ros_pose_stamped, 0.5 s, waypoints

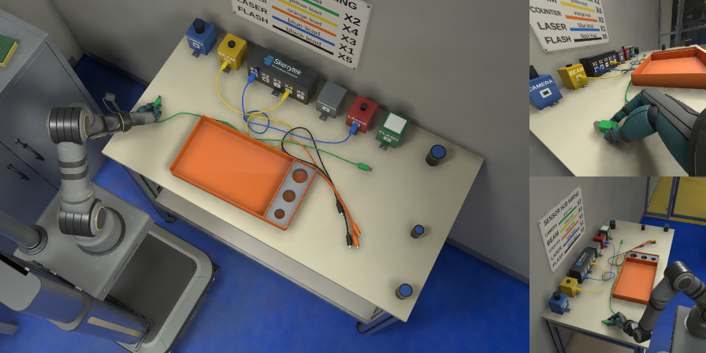R 489 92 13, 82 14 -56, 17 -99 0, 6, tips 10 24 106, 14 47 106, 5 38 53. Base. Camera -25 -666 1619, 28 20 -94, 50 -87 -3
pose: {position: {x: 0.4890, y: 0.0924, z: 0.0134}, orientation: {x: -0.879, y: -0.076, z: -0.468, w: 0.039}}
gripper: {position: 0.0061}
thumb: {thumb_x: 0.0102, thumb_y: 0.0238, thumb_z: 0.1063}
index: {index_x: 0.0141, index_y: 0.0467, index_z: 0.1064}
middle: {middle_x: 0.0055, middle_y: 0.0382, middle_z: 0.0535}
base: {forward: 0.0000, left: 0.0000, turn_left: 0.000}

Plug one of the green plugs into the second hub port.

pose: {position: {x: 0.4888, y: 0.0922, z: 0.0105}, orientation: {x: -0.880, y: -0.076, z: -0.466, w: 0.040}}
gripper: {position: 0.0164}
thumb: {thumb_x: 0.0099, thumb_y: 0.0172, thumb_z: 0.1046}
index: {index_x: 0.0124, index_y: 0.0589, index_z: 0.1055}
middle: {middle_x: 0.0055, middle_y: 0.0377, middle_z: 0.0560}
base: {forward: 0.0000, left: 0.0001, turn_left: 0.000}
